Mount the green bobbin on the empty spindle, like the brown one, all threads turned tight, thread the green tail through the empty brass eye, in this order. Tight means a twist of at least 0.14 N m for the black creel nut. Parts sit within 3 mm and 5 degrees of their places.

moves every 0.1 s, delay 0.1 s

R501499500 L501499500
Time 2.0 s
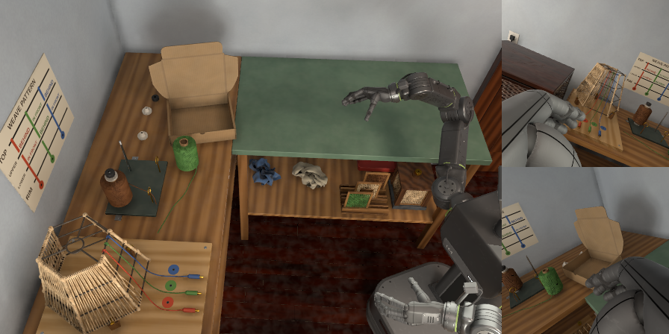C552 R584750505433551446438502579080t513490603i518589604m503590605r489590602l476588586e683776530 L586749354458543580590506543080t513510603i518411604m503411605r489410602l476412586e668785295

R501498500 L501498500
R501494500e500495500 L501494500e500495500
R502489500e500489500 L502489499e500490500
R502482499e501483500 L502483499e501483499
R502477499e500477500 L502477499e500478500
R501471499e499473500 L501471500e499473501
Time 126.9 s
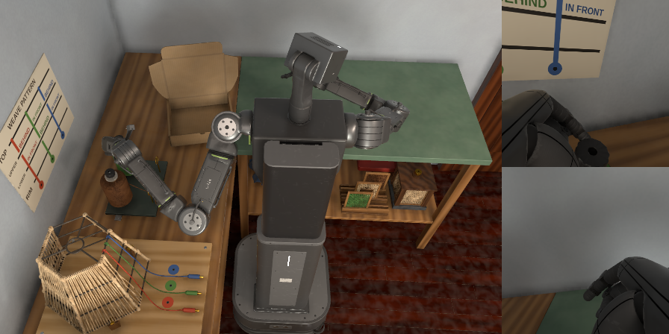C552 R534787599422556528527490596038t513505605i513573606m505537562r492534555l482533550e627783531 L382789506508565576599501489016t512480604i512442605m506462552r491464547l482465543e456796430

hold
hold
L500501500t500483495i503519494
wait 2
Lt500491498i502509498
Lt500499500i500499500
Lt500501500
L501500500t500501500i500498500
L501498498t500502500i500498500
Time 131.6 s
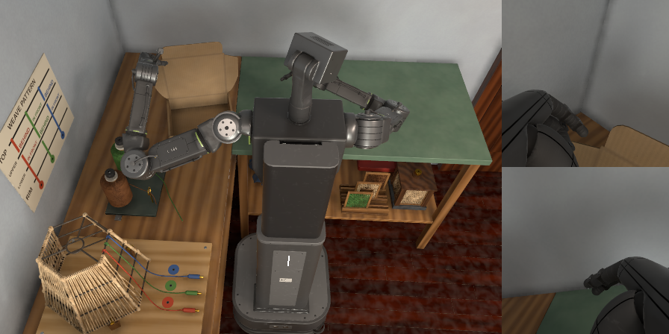C552 R534787599422556528527490596080t513489603i519588605m505589606r492534555l482533550e627783531 L416751570544558569583504444030t512490604i512431605m506464562r491466555l482467550e411770463

R501483499e500483500 L501483499e500482499
R501473499e500475500 L501473498e500474500
R501467498e500471501 L501467498e499471502
R501466498e500470502 L501466498e499470502
R501469499e500471501 L501469499e499471501
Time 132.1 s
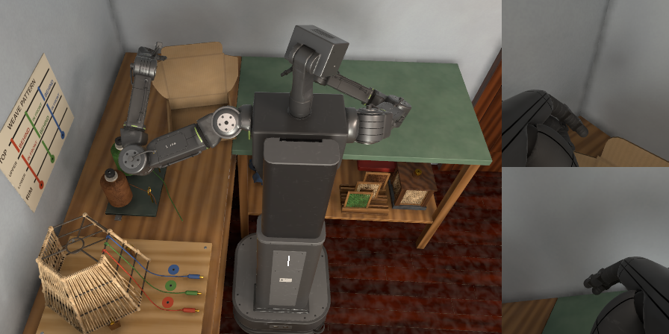C552 R534779599422555528527490596080t513489603i519588605m505589606r492534555l482533550e627774531 L416742570544558569583504444030t512490604i512431605m506464562r491466555l482467550e411760464

R501471499e500472501 L501470499e500472501
R501474499e500474500 L501473499e500473499
R501481499e500477498 L501480499e501476497
hold
R501496499
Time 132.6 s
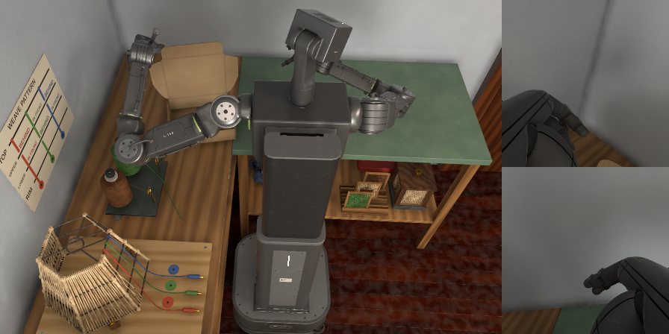C552 R534768599422556528527490596080t513489603i519588605m505589606r492534555l482533550e628764531 L416732570544558569583504444030t512490604i512431605m506464562r491466555l482467550e411750463

hold
hold
hold
hold
L502498498
B500500504
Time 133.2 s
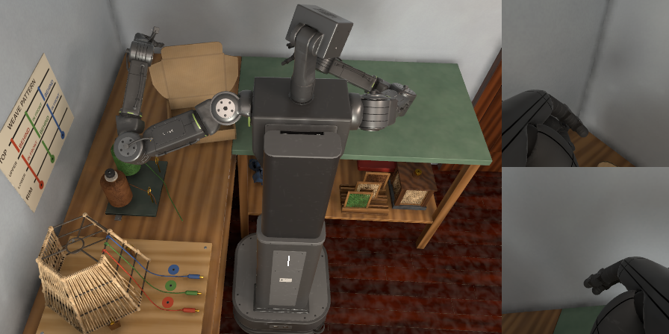C552 R534768599422556528527490596080t513489603i519588605m505589606r492534555l482533550e628764531 L416731570544558569583504444030t512490604i512431605m506464562r491466555l482467550e411750463

B498498513
B497497525
B495495537
B494494547
B493493557
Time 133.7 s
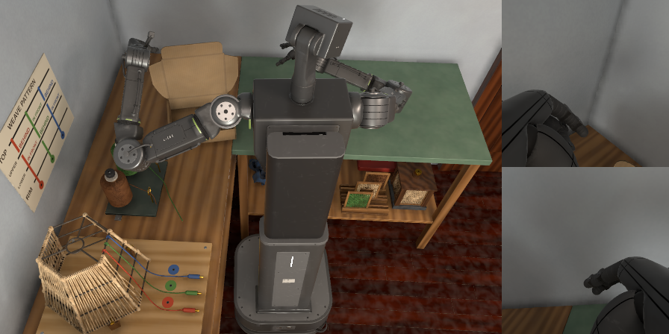C552 R524768597420556522519490598080t513489603i519588605m505589606r492534555l482533550e622764538 L409731558538558572587504451030t512490604i512431605m506464562r491466555l482467550e414750449

B492492565
B491491572
B491490577
B491489580
B490489581
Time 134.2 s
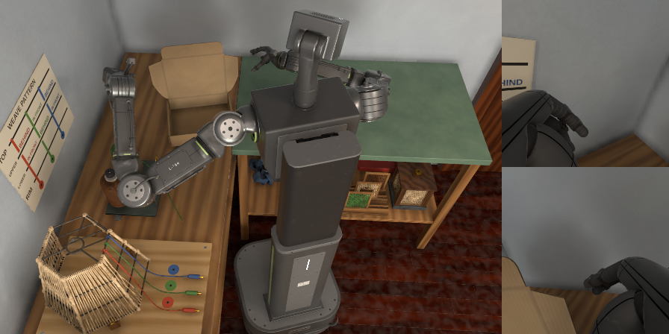C552 R498768587417556503497490599080t513489603i519588605m505589606r492534555l482533550e608764551 L394731524521558579596504472030t512490604i512431605m506464562r491466555l482467550e423750421

B490490580
B491490577
B492491573
B492492567
B493493559
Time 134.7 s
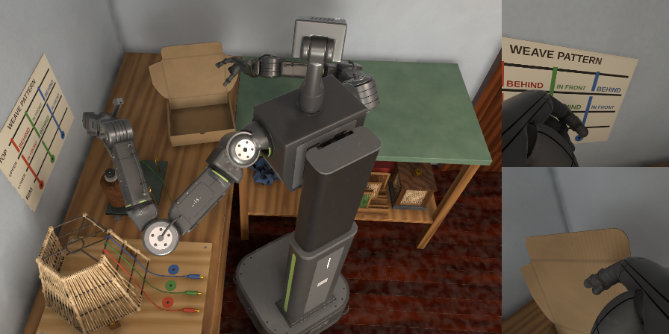C552 R469768567419556480469490595080t513489603i519588605m505589606r492534555l482533550e585764564 L388731477497558582600504500030t512490604i512431605m506464562r491466555l482467550e444750386

B494493549
B495495539
B496497528
B498498516
B500499507
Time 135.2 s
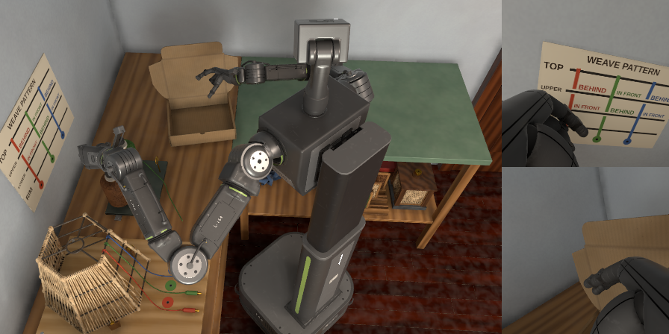C552 R456768552424555466454490588080t513489603i519588605m505589606r492534555l482533550e571764568 L391731449484558580598505517030t512490604i512431605m506464562r491466555l482467550e461750369

B501500509
B502501520
B503501533
B504501545
B505501555
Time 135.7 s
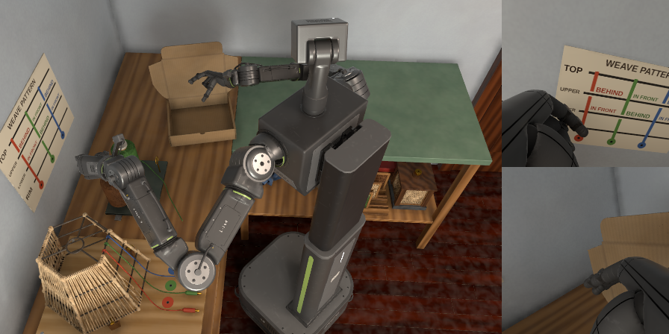C552 R449768546426555462448490585080t513489603i519588605m505589606r492534555l482533550e563764569 L391731440479558579597505523030t512490604i512431605m506464562r491466555l482467550e467750364

B505502563
B506502569
B507502575
B507502579
B507503581
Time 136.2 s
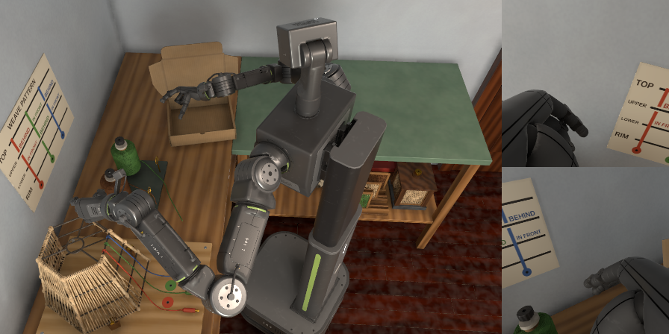C552 R425768518439556444428490568080t513489603i519588605m505589606r492534555l482533550e525764570 L397731400459558571588504548030t512490604i512431605m506464562r491466555l482467550e493750345

B507503580
B507502578
B506502574
B506502568
B505502560
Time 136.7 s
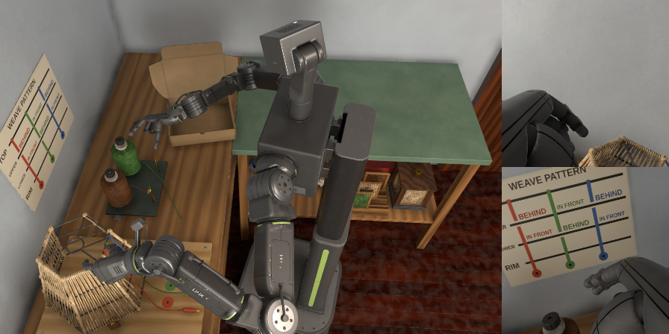C552 R409768482457556429411490545080t513489603i519588605m505589606r492534555l482533550e491764560 L415731360441558556571504570030t512490604i512431605m506464562r491466555l482467550e521750335

B505501551
B504501541
B503501530
B501501518
hold
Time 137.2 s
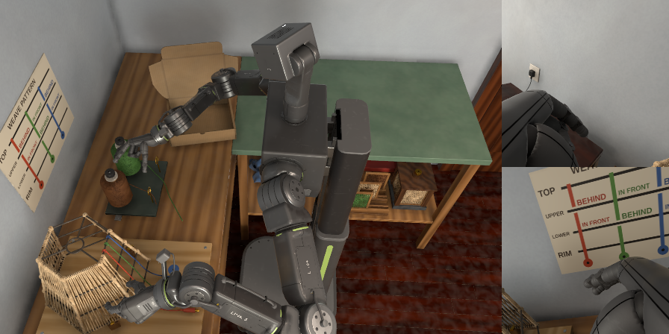C552 R404768460469556423405490531080t513489603i519588605m505589606r492534555l482533550e476764551 L429731341433558546559504581030t512490604i512431605m506464562r491466555l482467550e536750333

hold
hold
hold
hold
hold
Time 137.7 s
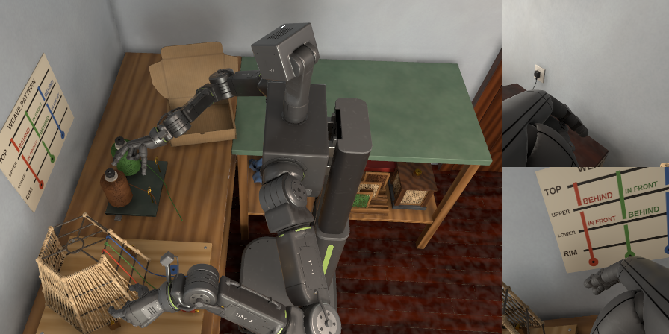C552 R404768460469556423405490531080t513489603i519588605m505589606r492534555l482533550e476764551 L430731341432558546559505581030t512490604i512431605m506464562r491466555l482467550e536750333

hold
hold
R501499504501498501500t500507502i501498501m500498500
R501499507503495501500t500513502i501492501m500493500
R501499511507490502500t500516501i500488500m500489500
R501499515510486503500i500490500m500489500
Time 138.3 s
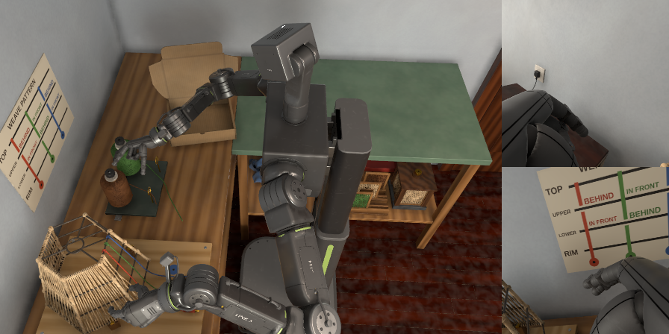C552 R404768460470556423405489529077t513495605i520584606m505587606r492534555l482533550e476763552 L430731341432558546559504581030t512490604i512431605m506464562r491466555l482467550e536750333

R501498518513483504500t500508499i500491499m500489499
R501498519514481505500i500496500m500489500
R500498518515480505500t500504500i500496500m500495500
R499499517515480504500t500501500i500499500
R499499516515481504500t500506500i500497500m500499500
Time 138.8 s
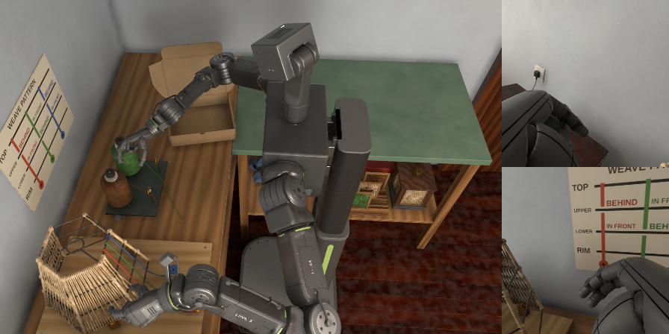C552 R405768467486570430402480499048t513510604i520571605m505570605r492534555l482533550e476748561 L430731341432558546559505581030t512490604i512431605m506464562r491466555l482467550e536750333

R498500516515481504500t500501500i500498500m500498500
R497500516516481503500t500503500i500498500
R496501515516481503500t500498500
R496501514517481503500
R495502513517481503500
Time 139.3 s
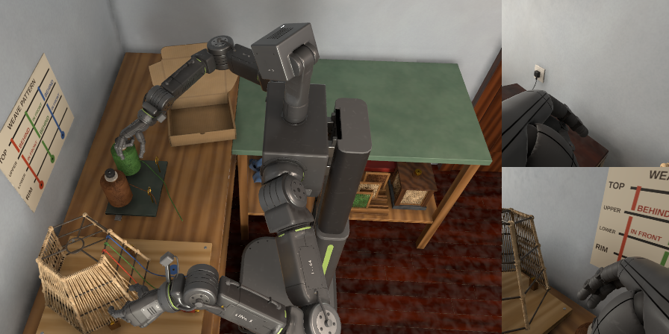C552 R403769474499584445407479469043t513512604i520568605m505568605r492534555l482533550e474735563 L430731341432558546559505581030t512490604i512431605m506464562r491466555l482467550e536750333

R494503514517481502500
R493504514517481502500
R492506515517481502500
R490506516517481502500
R488507518516481502500
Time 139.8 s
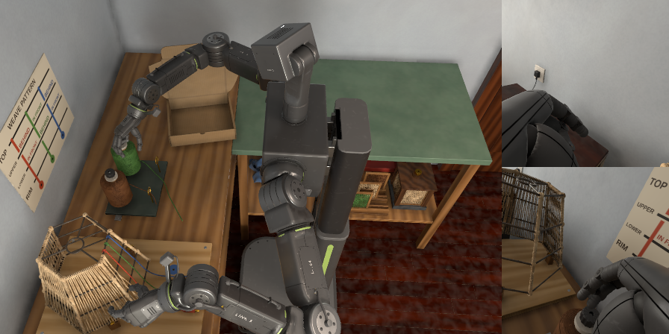C552 R400771480509594468420487441044t513511604i520568605m505568605r492534555l482533550e469732559 L430731341432558546559505581030t512490604i512431605m506464562r491466555l482467550e536750333

R487507520516480502500e487494484
R485508523516480502500
R484509525516480502500
R481510527515480502500
R480511530515480502500
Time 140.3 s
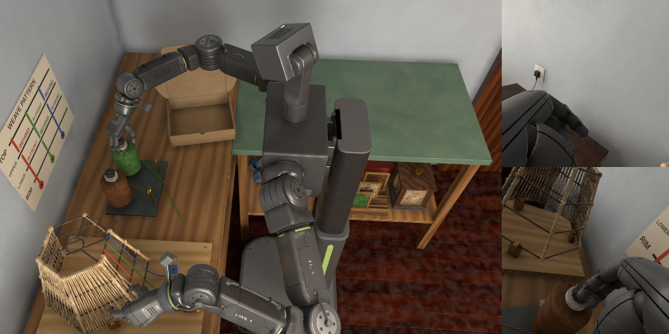C552 R395775489512599491438500421044t513511604i520568605m505568605r492534555l482533550e465731553 L430731341432558546559504581030t512490604i512431605m506464562r491466555l482467550e536750333

R478513533515480502500
R477514535514480502500
R480516531512483502500
R484519526509487502500
R490522517506492501500
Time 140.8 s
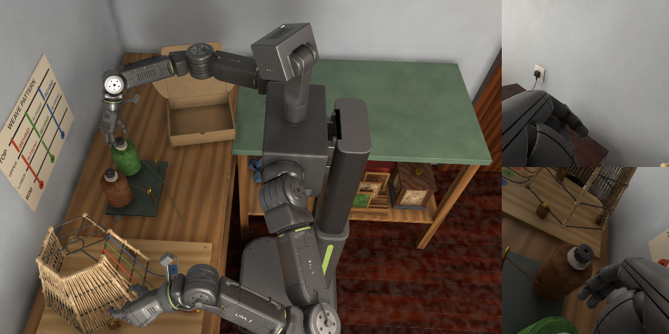C552 R384781503508599515464517408044t513511604i520568605m505568605r492534555l482533550e457732540 L430731341432558546559504581030t512490604i512431605m506464562r491466555l482467550e536750333

R495523510504495501500
R499520504
R501515502
R502509501
hold
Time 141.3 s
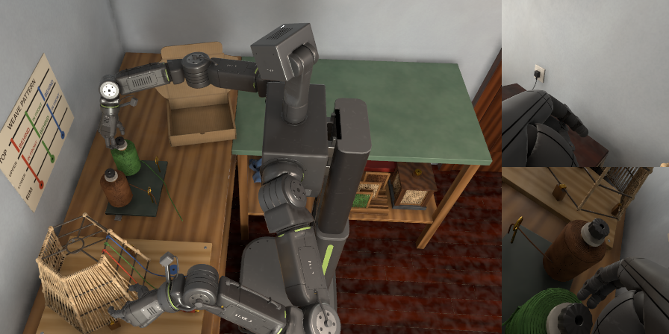C552 R382790507507598520470521407044t513511604i520568605m505568605r492534555l482533550e456735536 L430731341432558546559504581030t512490604i512431605m506464562r491466555l482467550e536750333

hold
hold
R501499500499501500500t500503500i500497500m500497500
Rt500505500i500495500m500495500
Ri500495500m500495500
Rt500504500i500495500m500495500
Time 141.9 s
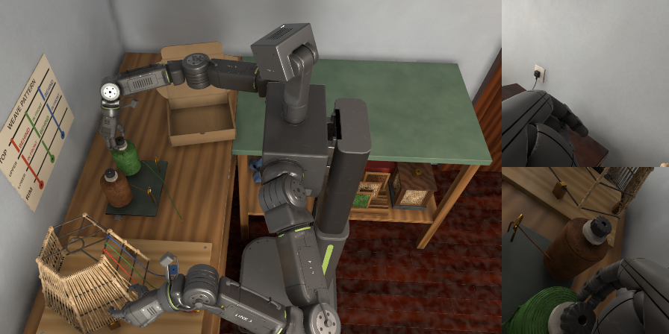C552 R382790507507598519469520407038t513514604i520564605m505564605r492534555l482533550e456736536 L430731341432558546559504581030t512490604i512431605m506464562r491466555l482467550e536750333

Rt500504500i500495500m500495500
R502499501t500504500i500495500m500495500
Rt500504500i500495500m500495500
R502499501500502500500t499500500i500499500m500499500
R501500502500514500500t500509498i499495498m500496498r500500499l500500499
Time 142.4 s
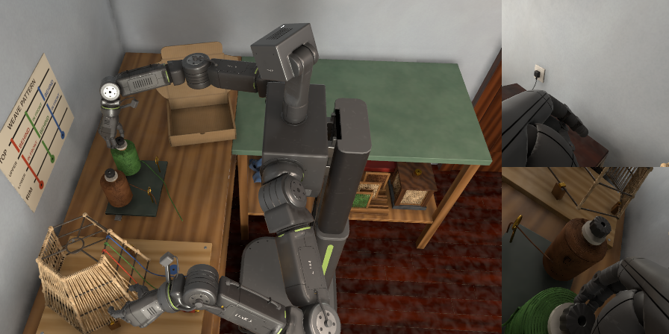C552 R382790506507598519469520407029t513517605i520559606m505559606r492534555l482533550e456736536 L430731341432558546559504581030t512490604i512431605m506464562r491466555l482467550e536750333

R501500502500530500500t501518495i499491497m500492496r500500497l500500498e506494519
R500500503500547500500t503524493i499488497m500489496
R500499503500558500500l501500498
R501499503500565500500i498488497m499489496r500500498l501500498
R501499502500568500500i498487497m499488496r500500498
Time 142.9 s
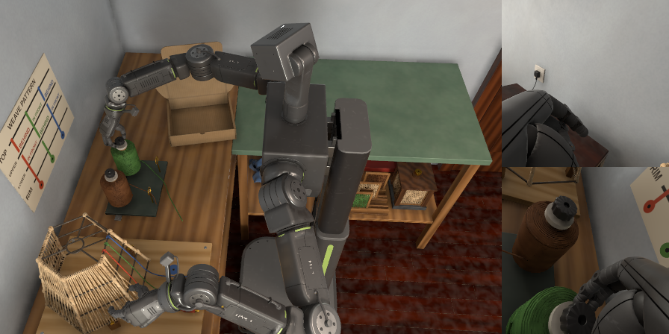C552 R382790507518598512420522444026t513520604i521558605m505558605r492534552l483533547e460732545 L430731341432558546559504581030t512490604i512431605m506464562r491466555l482467550e536750333

R501499502500569501500r500500498l500500498e501483502
R501499503500569501500
R502499503500569501500r500500498l500500498
R502499503500569500500e488492477
R502499502500570500500e485487467 Le497501499
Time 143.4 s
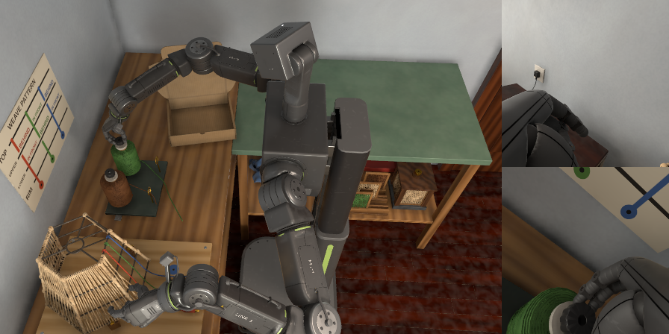C552 R382790507520598491409521535025t512520604i521558605m505558605r492534549l482533544e458727543 L430731341432558546559505581030t512490604i512431605m506464562r491466555l482467550e537749333

R503500502501570499500t504523493m500489496r500501498l500501499e483480456
R503499502501570499500e483478448
R503499502501569499500e484485443
R503499501501566499500e487493439
R504500501501562499500e491498435
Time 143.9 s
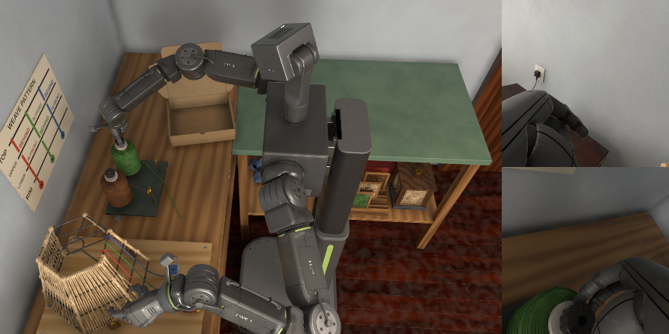C552 R383790507505598479480522595025t513519604i521557605m505557605r492535548l482534543e452719524 L430731341432558546559504581030t512490604i512431605m506464562r491466555l482467550e536750333

R503498500501547501500e493500445
R502497500500528502500
Rt502524492m500491497r499501499l500501499
hold
hold
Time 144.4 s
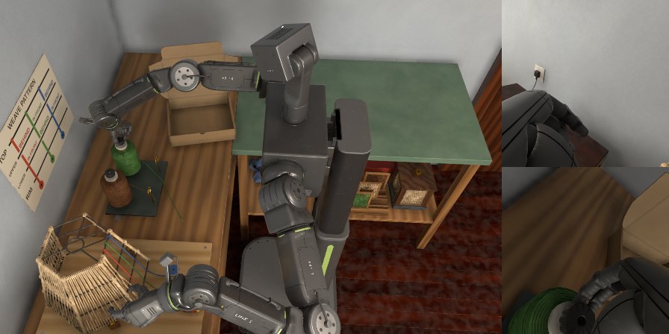C552 R383790507495598479521522595026t513519604i521557605m506557605r491535547l482535543e451718511 L430731341433558546559505581030t512490604i512431605m506464562r491466555l482467550e536750333

hold
Rt503517496i498492498m499493498
Rt501505499i499497499m500498499
Rt500499500i500501500m500501500
Rt500499500
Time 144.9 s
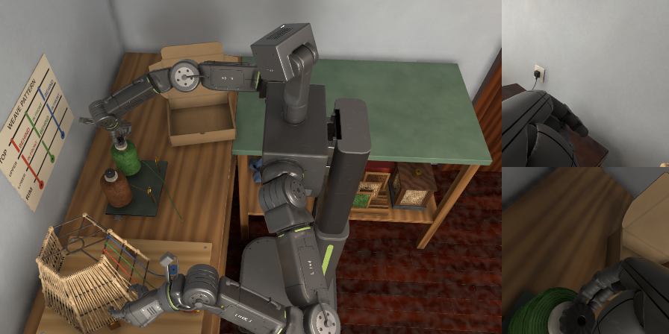C552 R383790507495598479520521596027t513518605i520558606m505558605r491535547l482535543e451719511 L430731341432558546559504581030t512490604i512431605m506464562r491466555l482467550e536750333

Rt500498500i500501500m500501500
Rt500498500i500502500m500502500
Rt500495500i500507500m500506500r500500501l500500501
Rt500494500i500508500m500508500r500499503l500499503
Rt500496500r500499506l501497504
Ri499502500l500499503
hold
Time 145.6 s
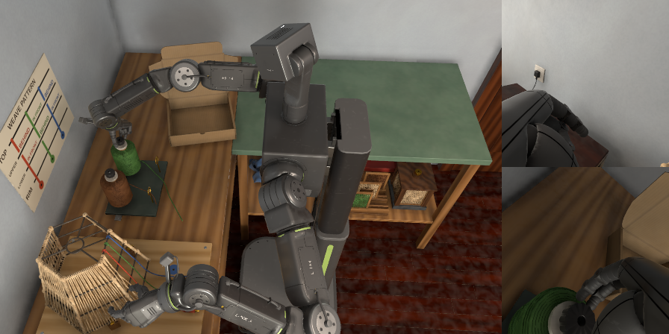C552 R383790507495598479521522595043t512511605i521567606m505567605r491534550l482534545e451718511 L430731341432558546559504581030t512490604i512431605m506464562r491466555l482467550e536750333

Rr500500502l500500501
Rl501500501
Rr500500502l501500501
R501500501500497499500l501500501
R500500501501484499500l500500501
R500501501501468499500l500500501e502492521
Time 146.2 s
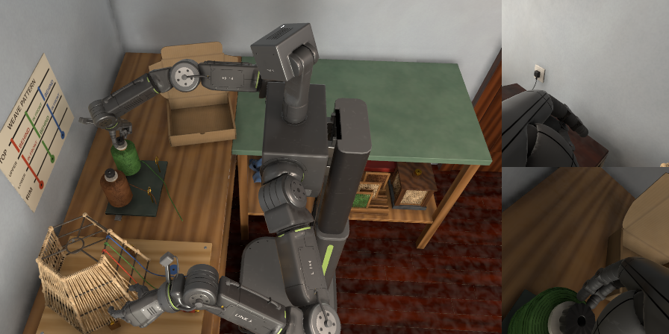C552 R382790507497598479516521596044t512511605i520567606m505568605r491534555l482533548e451718511 L430731341432558546559504581030t512490604i512431605m506464562r491466555l482467550e536750333

R500500501500451500500l500500501e505488540
R499499501499439500500e508494552
R498498500499432501500
R499498499499429501500l501500501e513502551
R499498498499428501500
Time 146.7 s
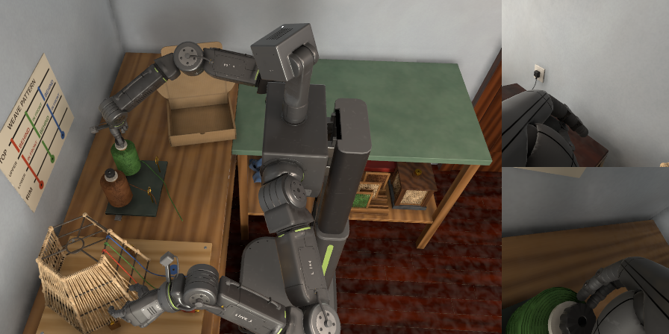C552 R382791507512598482448521583044t512511605i520567606m505568605r491534555l482533549e453715526 L430731341432558546559504581030t512490604i512431605m506464562r491466555l482467550e536750333

R500498498499428501500
R500499499499429501500e512509532
R501499499499429501500
R501499499499429501500
R502500500499429501500
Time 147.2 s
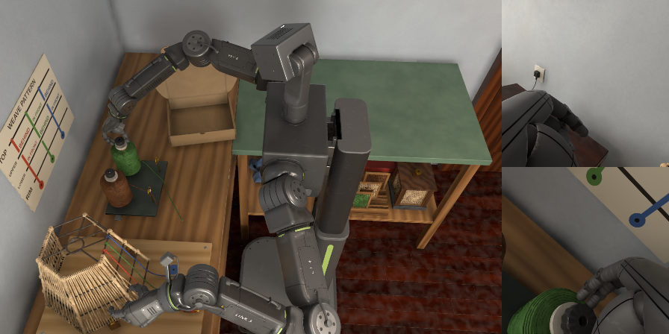C552 R382790506521598503403522487044t512511605i520567606m505568605r491534555l482533550e459720543 L430731341432558546559504581030t512490604i512431605m506464562r491466555l482467550e536750333

R502500500499429501500
R502501500499429501500t500503500i500496500m500497500
R503500500499428501500t500505500i500495500m500495500
R503500500499433501500t500505500i500495500m500495500
R503500499499452500500t500505500i500494500m500495500
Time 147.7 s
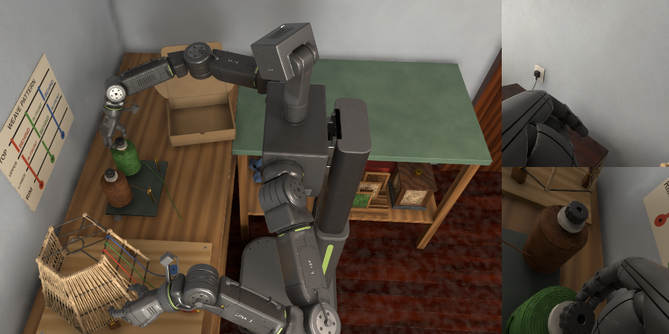C552 R382790507509598519459521411036t512515605i520563606m505563605r491534555l482533550e456731538 L430731341432558546559504581030t512490604i512431605m506464562r491466555l482467550e536750333

Rt500504500i500494500m500495500
Rt500504500i500493500m500495500
Rt500500499i500498500m500495500
Ri500499499m500495500
R502500502500503500500t501507499i499494499m500497499
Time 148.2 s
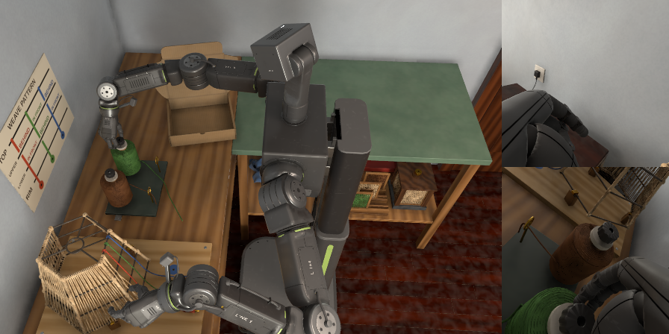C552 R382790506505598520480520404029t512516604i520559606m505558606r491534555l482533550e454733532 L430731341432558546559504581030t512490604i512431605m506464562r491466555l482467550e536750333

R501500502500516500500t501517497i499489497m500494497r500500498l500500498e505494514
R501499503500533500500t502525493i498485496m499490495 Le500498499
R501499503500550500500t502525493m499489496r500500498
R500499503500562500500t503524493r500500498l501500498
R500499503500568501500r500500498
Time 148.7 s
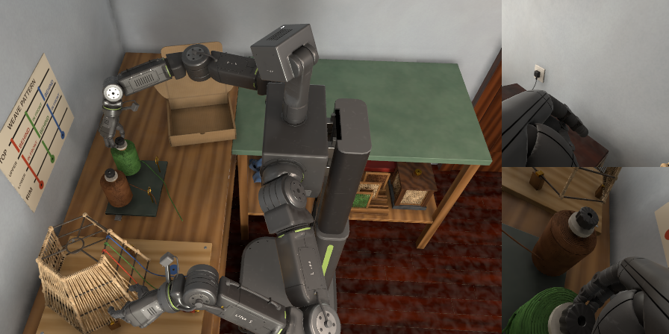C552 R382790507514598517438522424026t512519604i520558606m505557605r491534553l482533548e458728542 L430731341432558546559504581030t512490604i512431605m506464562r491466555l482467550e536750333

R501499503500571501500m500489496r500500498l501500498
R501499503499572501500r500500498l500500498
R502500503499572501500
R502499503500572501500r500500498l500500498e492479478
R503499503500572500500
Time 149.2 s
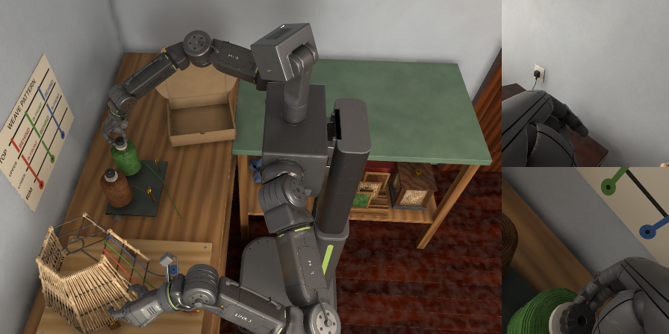C552 R382790507521598496403521513026t512519604i520558606m505558605r492534550l482533545e458717541 L429731341432558546559504581030t512490604i512431605m506464562r491466555l482467550e536750333

R503499503501572500500r500501498l500501499
R503499503501572500500e486502462
R503499502501572500500
R504499502501572500500e487513455
R504500502501568499500r500501499l500501499e488514448
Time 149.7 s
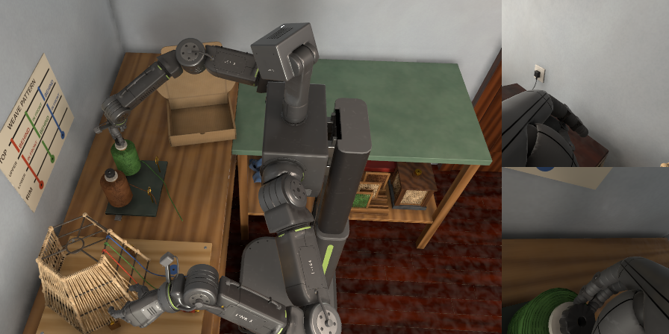C552 R382790507508598480461521590026t511519604i520557606m505557605r492535548l482534544e453717527 L430731341432558546559504581030t512490604i512431605m506464562r491466555l482467550e537749333

R506501501500564499500e490507439
R504499500500547500500e494505449
R502498499500528501500e498503467
R502498500500511501500 Le499500500
hold
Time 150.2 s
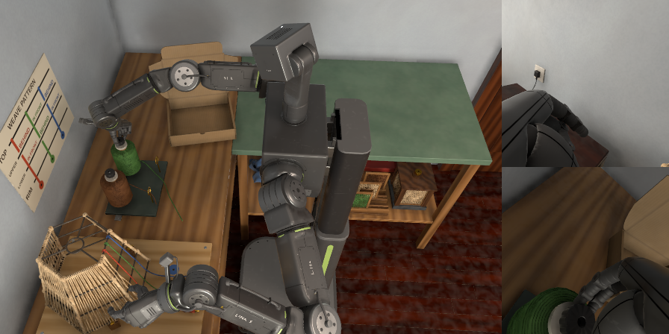C552 R383790507495598479521521595026t512519605i520557606m505557605r492536547l482535543e451719511 L429731341432558546559505581030t512490604i512431605m506464562r491466555l482467550e537749333

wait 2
Rt502516496i499491498m500494498
Rt501504500i500498500m500498500
Rt500499500i500501500m500501500
Rt500499500i500501500m500501500
Rt500498499i499502499m500502499
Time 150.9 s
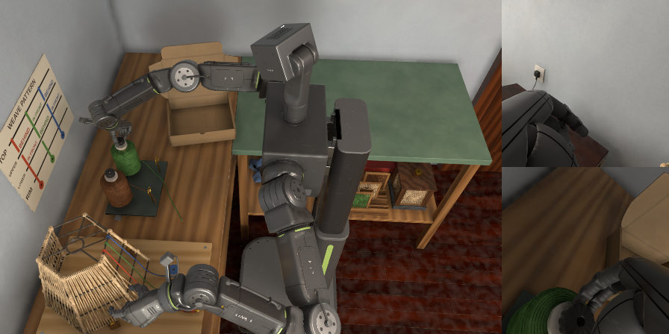C552 R383790507495598479521521596029t512517605i520559606m505559605r492536547l482535543e451719511 L430731341432558546559504581030t512490604i512431605m506464562r491466555l482467550e536750333

Rt500498500i499502500m500502500
Rt500495500i499507500m500506500r500500501l500500501
Rt501494500i500508500m500508500r500499504l500500503
Rt501496500m500506500r500499503l500499503
Rr500499505l501498505
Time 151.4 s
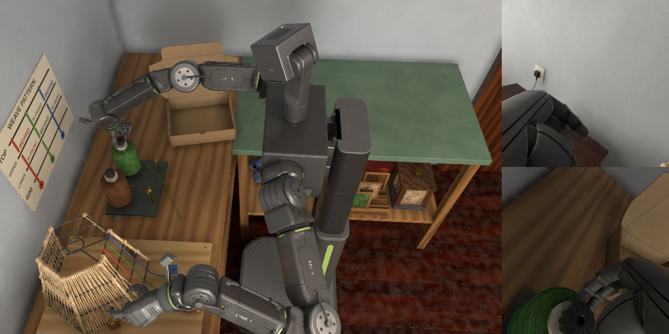C552 R383790507495598479521521595043t512511604i520567606m505567605r492535550l481535545e451719511 L430731341432558546559504581030t512490604i512431605m506464562r491466555l482467550e536750333

Rr500499504l500499503
Rr500499504
Rt500501500i500499500r500500502l500500501
Rl501499502
R501500501500496500500
R500500501500483500500
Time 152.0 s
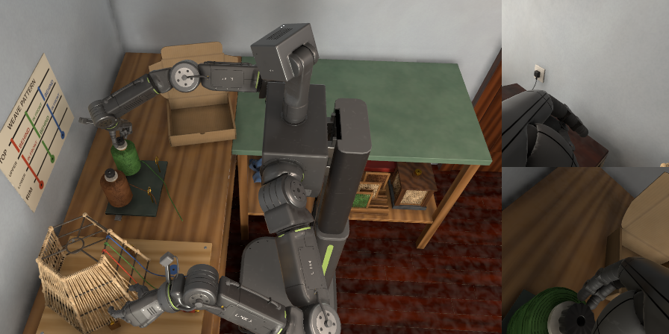C552 R383790507495598479521521596044t513511605i520568606m505567605r492534555l482533550e451719511 L430731341432558546559504581030t512490604i512431605m506464562r491466555l482467550e536750333

R500500501500466500500e502488523
R500500501500449500500e504490541
R499499500500438500500e508495551
R499498499499432501500
R499498499499429501500e512502549
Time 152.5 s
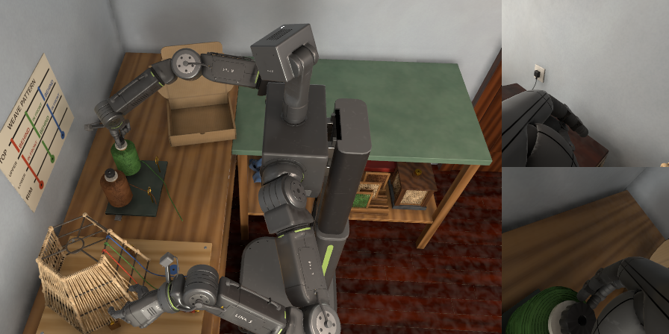C552 R383791507507598480473521594044t513511605i520567606m505567605r492534555l482533550e452715522 L430731341432558546559504581030t512490604i512431605m506464562r491466555l482467550e536750333

R500498498499429501500
R500499498500429501500
R500499499499429501500
R501499499499429501500e509515525
R501499500499429501500
